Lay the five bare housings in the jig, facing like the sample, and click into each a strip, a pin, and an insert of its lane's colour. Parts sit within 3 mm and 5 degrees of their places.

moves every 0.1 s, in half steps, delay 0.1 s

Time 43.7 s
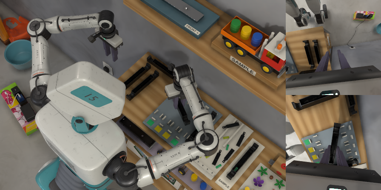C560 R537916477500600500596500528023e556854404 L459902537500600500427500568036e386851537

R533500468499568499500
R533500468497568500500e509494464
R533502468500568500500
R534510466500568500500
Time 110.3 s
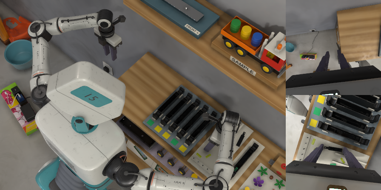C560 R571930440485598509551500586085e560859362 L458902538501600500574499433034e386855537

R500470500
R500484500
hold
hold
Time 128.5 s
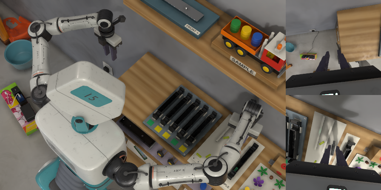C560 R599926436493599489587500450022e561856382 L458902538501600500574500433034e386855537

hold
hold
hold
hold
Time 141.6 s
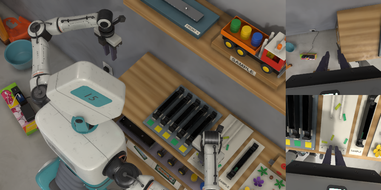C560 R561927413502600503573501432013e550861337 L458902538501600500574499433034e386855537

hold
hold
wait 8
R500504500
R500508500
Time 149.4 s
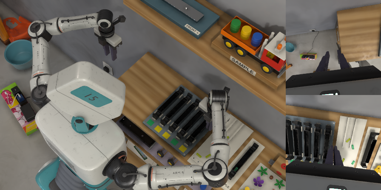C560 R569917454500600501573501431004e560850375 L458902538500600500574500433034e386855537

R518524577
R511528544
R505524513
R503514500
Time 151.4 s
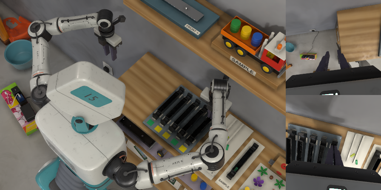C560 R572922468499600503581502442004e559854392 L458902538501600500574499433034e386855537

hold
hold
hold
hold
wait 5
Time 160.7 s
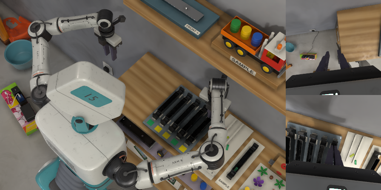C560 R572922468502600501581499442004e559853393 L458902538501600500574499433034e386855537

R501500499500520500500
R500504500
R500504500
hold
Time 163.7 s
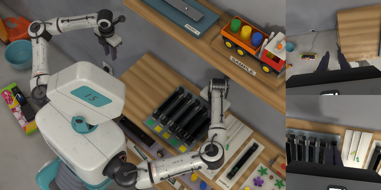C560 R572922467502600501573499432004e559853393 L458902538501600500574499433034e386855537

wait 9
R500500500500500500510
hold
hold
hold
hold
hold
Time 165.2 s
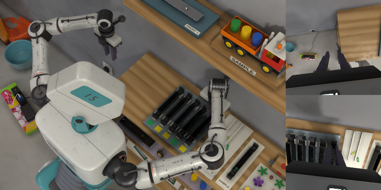C560 R572922467502600501573499432014e559853393 L458902538501600500574499433034e386855537

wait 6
R498500490499500501500
R497498480
R496496475499498501500
R496498477
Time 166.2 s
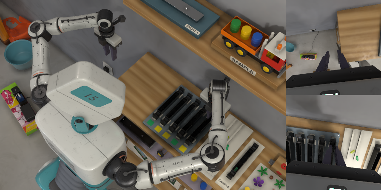C560 R572922465501600500573499432014e559853391 L458902538501600500574499433034e386855537

R498500487
R500502497500500503500
R500506500
R500508500500500500500
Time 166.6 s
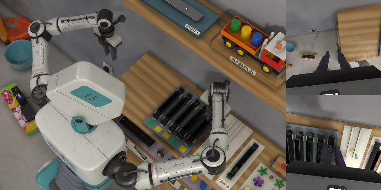C560 R572922462500600500574500432014e560853388 L458902538501600500574499433034e386855537

R500508500
R500506500
R500508500
R500510500e499494501
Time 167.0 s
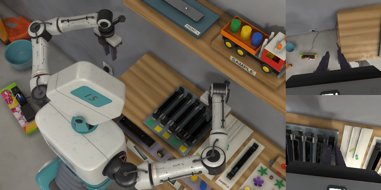C560 R572924462500600500574500432014e560854388 L458902538501600500574499433034e386855537

R500512500e499494501
R500510500e501506501
R500508500e501506501
hold
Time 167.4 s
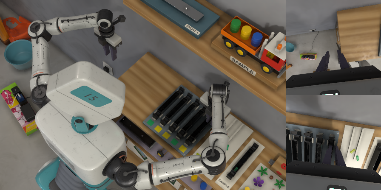C560 R572925462500600500574500432014e560854388 L458902538501600500574499433034e386855537

hold
hold
R500480500
R497458494
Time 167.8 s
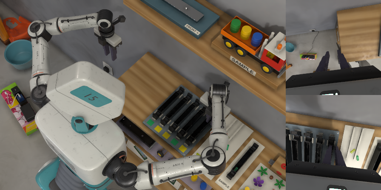C560 R572925462500600500574500432014e560854388 L458902538501600500574499433034e386855537

R489454468
R480468437
R475484422501500499500
R472494419
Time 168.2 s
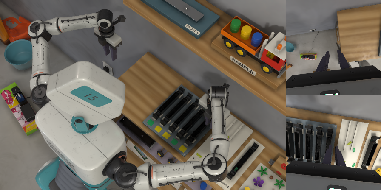C560 R569917453501600500574500432014e560851380 L458902538501600500574499433034e386855537

R471498417e492502415
R471500417500500500500e486504416
R469500416e482512414
R469502416500500500500e478520416
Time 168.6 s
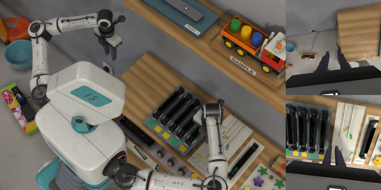C560 R563916437502600502574500432014e559852360 L458902538501600500574499433034e386855537

R474512420e474522420
R477526429
R485540458
R495548487
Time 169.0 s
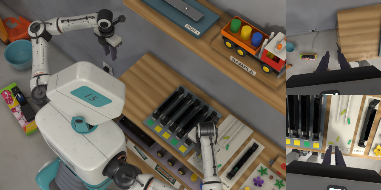C560 R557920418502600502574500432014e553857342 L458902538501600500574499433034e386855537

R500540500
R500524500500500500500
R500510500
R500504500
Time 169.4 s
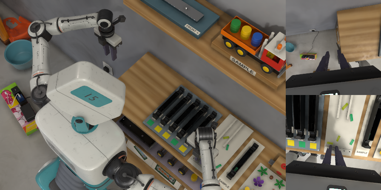C560 R557928417502600502574500432014e553859341 L458902538501600500574499433034e386855537

hold
hold
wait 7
R501500501499502501500
R501500501497504503500
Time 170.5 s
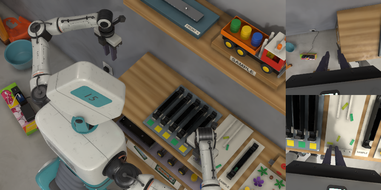C560 R557928417502600502573500432014e553860341 L458902538501600500574499433034e386855537

hold
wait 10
R500500500500500500497
hold
hold
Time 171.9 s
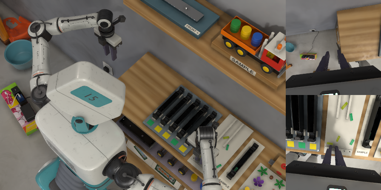C560 R557928417501600501572500431014e553859342 L458902538501600500574499433034e386855537

hold
R500500500500500500497
hold
R500500500500500500497
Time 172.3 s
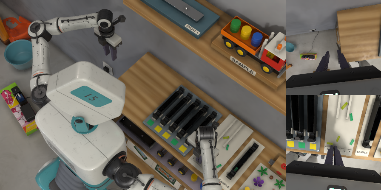C560 R557928417501600501572500431005e553859342 L458902538501600500574499433034e386855537

hold
R500492500
R500478500
R500474500
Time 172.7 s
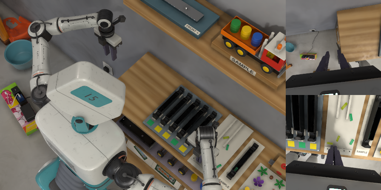C560 R557927417501600501572500431003e553859342 L458902538501600500574499433034e386855537

R500486500500500500508
R500498500
hold
hold
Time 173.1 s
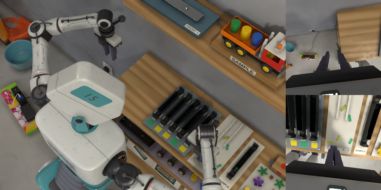C560 R557924417501600501572500431003e553859342 L458902538501600500574499433034e386855537

hold
hold
R500484500
R500468506
R504464534
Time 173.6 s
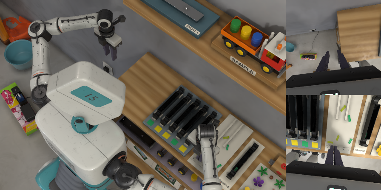C560 R557922418501600501572500431004e553858342 L458902538501600500574499433034e386855537

R509472563e525470564
R511484582
R511494590500498500500
R511500593
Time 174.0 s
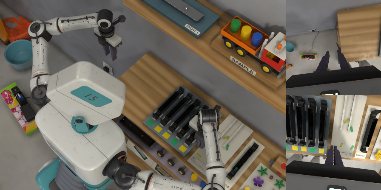C560 R558916432501600500573500431004e557853354 L458902538501600500574500433034e386855537

R513500594
R511500593
R511500593e500488591
R511502593501498499500e494490591
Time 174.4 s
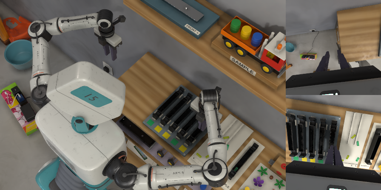C560 R561916453500600500573500432004e560850375 L458902538501600500574500433034e386855537

R513504592e490498587
R511514582e487506578
R509522566
R507526537
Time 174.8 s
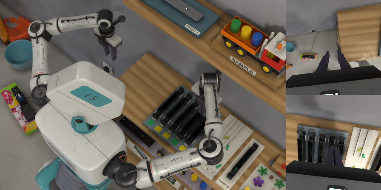C560 R563919472500600500574500432004e558850396 L458902538500600500574500433034e386855537

R503524511
hold
R501504499
hold
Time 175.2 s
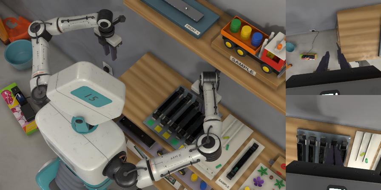C560 R563922475501600501574500432004e557852400 L458902538501600500574499433034e386855537

hold
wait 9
R499496501
R499494501
R499498501
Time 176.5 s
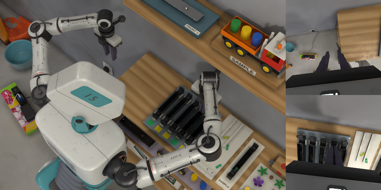C560 R563922475501600500574500432004e557852400 L458902538501600500574499433034e386855537

R500504500
hold
hold
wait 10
R500500500500502500500
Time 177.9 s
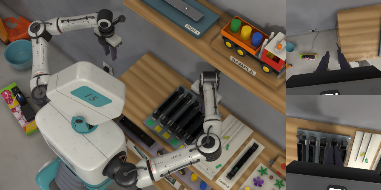C560 R563922475501600500574500432004e557852400 L458902538501600500574499433034e386855537

hold
hold
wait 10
R500500500501502499500
hold
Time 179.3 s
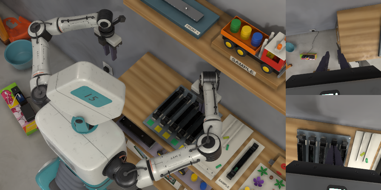C560 R563922475501600501573500432004e557852400 L458902538501600500574499433034e386855537

hold
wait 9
R500500500500500500510
hold
hold
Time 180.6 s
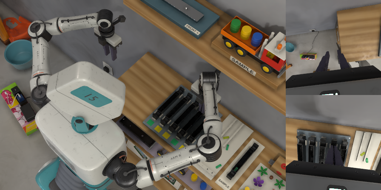C560 R563922475501600501572500431004e557852400 L458902538501600500574499433034e386855537

hold
hold
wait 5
R498500490499500501500
R497498480499498501500
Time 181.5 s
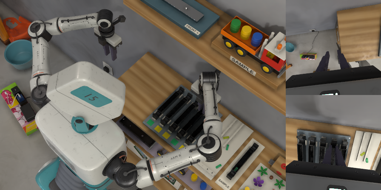C560 R563922475501600501572500431014e557852400 L458902538501600500574499433034e386855537

R498496476499498501500
R498498479499498501500
R498502487
hold
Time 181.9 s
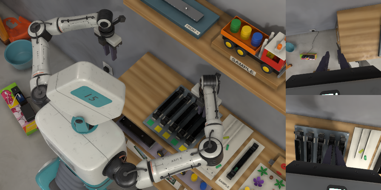C560 R563922471500600500573500432014e558852396 L458902538501600500574499433034e386855537

R500504500
R500508500
R500508500
R500508500
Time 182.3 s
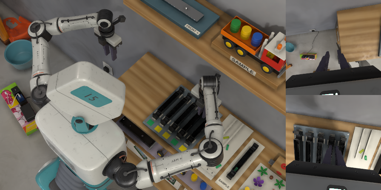C560 R563923470500600500573500432014e558852395 L458902538501600500574499433034e386855537

R500508500
R500510500
R500512500
R500512500
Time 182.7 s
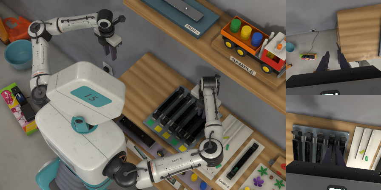C560 R563925470500600500573500432014e558853396 L458902538501600500574499433034e386855537

hold
hold
R501480499
R501458493e498478493
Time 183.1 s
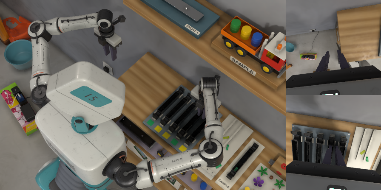C560 R563925470500600500573500432014e559854396 L458902538501600500574499433034e386855537

R500454465e503474462
R501468429e509484429
R504484411500500500500e509492409
R506494406501500499500e504500405
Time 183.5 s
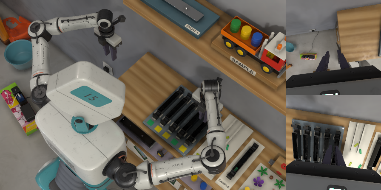C560 R563917460501600500573500432014e559850387 L458902538501600500574499433034e386855537

R504498405
R504500405
R504500405500500500500
R503500407
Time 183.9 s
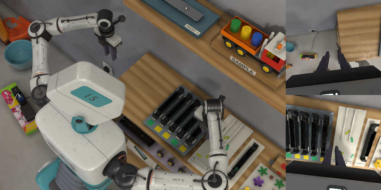C560 R564917438502600501573500432014e559851365 L458902538501600500574499433034e386855537

R503500407
R506502406500500500500
R504512411
R502526419
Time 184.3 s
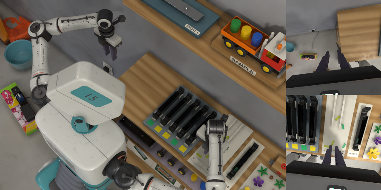C560 R566917418502600503573500432014e554856344 L458902538501600500574499433034e386855537

R501540452
R501546484
R501540499
R500526503
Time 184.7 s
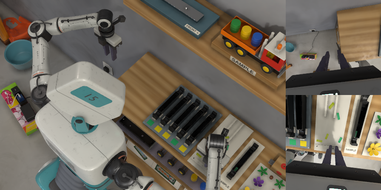C560 R566926409502600502573500432014e548861334 L458902538501600500574499433034e386855537

R499512501
hold
hold
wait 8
R501500501500496500500
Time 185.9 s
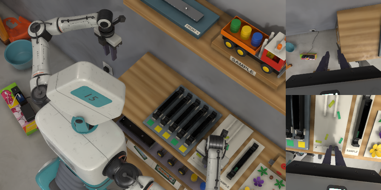C560 R566928409502600502573500432014e549862334 L458902538501600500574499433034e386855537

R501500501499492501500
hold
hold
hold
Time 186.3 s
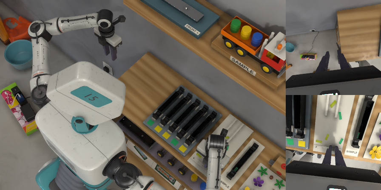C560 R566928409501600502576500435014e549862335 L458902538501600500574499433034e386855537

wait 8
R500500500500500500497
hold
hold
R500500500500500500497
hold
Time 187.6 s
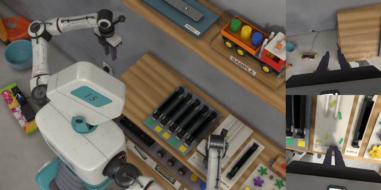C560 R566928409501600502576500435011e549862335 L458902538501600500574499433034e386855537

R500500500500500500497
hold
hold
R500492500
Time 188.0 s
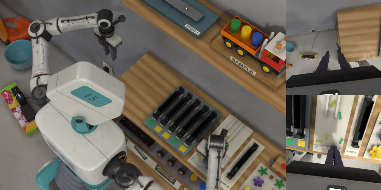C560 R566928409501600502576500435003e549862335 L458902538501600500574499433034e386855537

R500478500
R500474500500500500508
hold
hold
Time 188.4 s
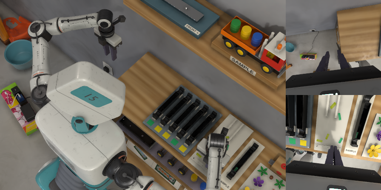C560 R566924409501600502576500435003e549861335 L458902538501600500574499433034e386855537

hold
hold
hold
R500484500
R499466507
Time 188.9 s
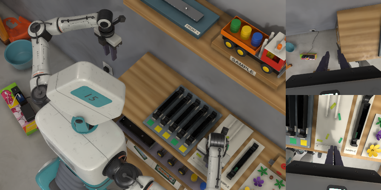C560 R566924409501600501576500435004e549861335 L458902538501600500574499433034e386855537

R495464537e519478535
R491472571e533466564
R489484591
R485494598500502500500
